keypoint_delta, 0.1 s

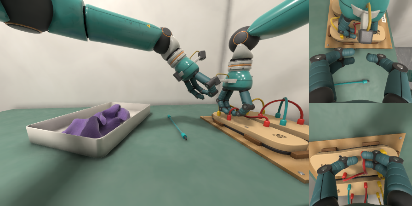R 268 114 349, 0 100 1, -8 -1 100, 7, tips 0 -14 130, 12 10 130, -12 11 131. L 179 49 340, 66 74 -10, 2 -16 -99, 24, tips 0 21 129, 12 -20 130, -12 -20 131. Base. Camera 161, 0 20 98, 100 0 0

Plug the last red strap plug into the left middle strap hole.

R500480500501500483499500517t500493500i500511500m500509500 L507487482468531519448530525t500500501i500500500m500500500 B500500500
